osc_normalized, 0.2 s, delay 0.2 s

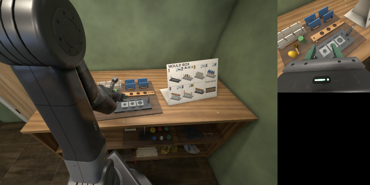R 355 -330 988, 29 -69 -66, -92 -40 0, 56. Base. Head -42 42. Camera -107 -58 1489, 55 -50 -67, -67 -74 0

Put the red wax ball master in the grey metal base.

[-0.007, 0.004, 0.004, 0.000, 0.000, 0.000, -0.01, -0.197, 0.140, 0.000, 0.000, 0.000]
